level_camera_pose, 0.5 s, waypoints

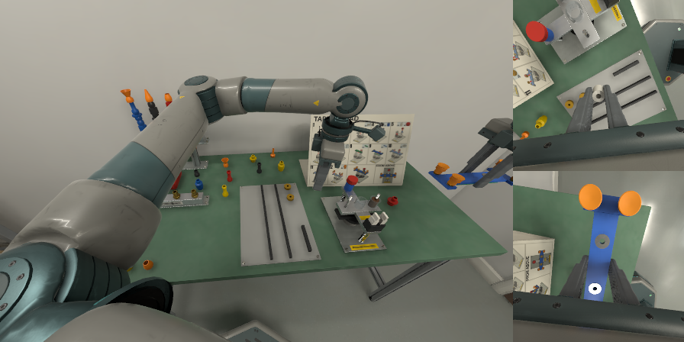R 658 381 385, 0 100 0, 7 0 -100, 37. L 188 395 379, -1 100 0, -29 -1 -96, 21. Base. Head 26 42. Camera 578, 0 67 74, 100 0 0
R665595346500600500507500400037 L547599345499600500471499404021 B500500500 E500500

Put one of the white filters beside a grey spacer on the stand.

R665595346500600500507500400026 L573599339500600500507500400013
